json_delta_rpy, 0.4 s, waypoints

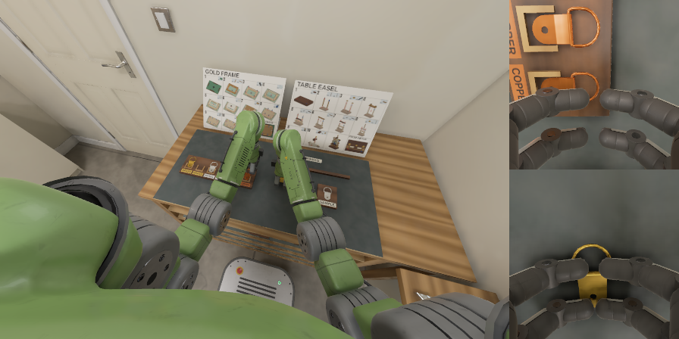R 512 -8 832, 0 -8 -100, -100 4 -1, 7, tips 18 -12 131, 18 12 130, -18 8 129, -18 -8 129. L 519 141 875, 0 0 -100, 100 -4 0, 7, tips 18 12 131, 18 -12 131, -18 -12 131, -18 12 131. Base. Camera 100 18 1503, 54 14 -83, 25 -97 0

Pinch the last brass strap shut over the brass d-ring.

{"right": {"position": {"x": -4.0, "y": -2.0, "z": -16.7}, "rotation": {"roll": -0.9, "pitch": 0.5, "yaw": 0.0}, "thumb": {"thumb_x": 0.0, "thumb_y": -0.1, "thumb_z": 0.0}, "index": {"index_x": 0.0, "index_y": 0.1, "index_z": -0.1}, "middle": {"middle_x": 0.0, "middle_y": 6.6, "middle_z": 4.3}, "ring": {"ring_x": 0.0, "ring_y": -6.8, "ring_z": 4.4}}, "left": {"position": {"x": 0.8, "y": 0.3, "z": -0.6}, "rotation": {"roll": 0.0, "pitch": 0.1, "yaw": 0.0}, "thumb": {"thumb_x": 0.0, "thumb_y": 0.0, "thumb_z": -0.7}, "index": {"index_x": 0.0, "index_y": 0.1, "index_z": 0.4}, "middle": {"middle_x": 0.0, "middle_y": 0.3, "middle_z": 0.6}, "ring": {"ring_x": 0.0, "ring_y": -0.3, "ring_z": -0.2}}, "base": {"forward": 0.0, "left": 0.1, "turn_left": 0.0}}
